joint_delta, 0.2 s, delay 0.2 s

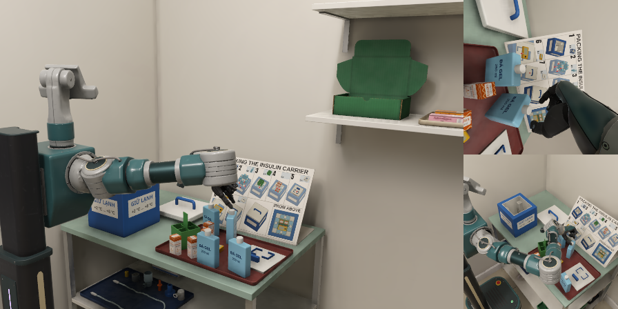R joints 117 69 -124 123 42 -63 33, 537 -303 156, 22 -53 -82, 92 39 0, 26, tips 15 19 125, 15 75 125, 6 44 74, -10 41 66, -21 39 60. Torso joints 623. Base. Camera -717 -1089 677, 83 52 -22, 53 -85 2

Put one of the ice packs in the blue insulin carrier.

R447500512497455510525490t500507500i500493500m500500500r500500500l500500499 T497
